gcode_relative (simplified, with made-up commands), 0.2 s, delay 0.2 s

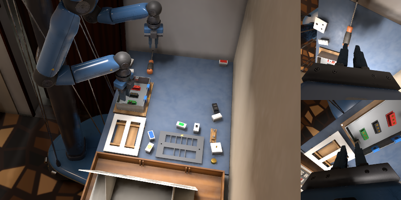R 215 -179 948, -1 0 -100, 58 81 -1, 24. L 377 139 979, -1 0 -100, 100 -8 -1, 19. Base. Camera 238 -1322 2214, 6 66 -75, 100 -8 0

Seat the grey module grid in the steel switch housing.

T2 G91 G1 X-0.2 Y0.3 Z0.5
M100 (base) -0.4 -0.3 0.0
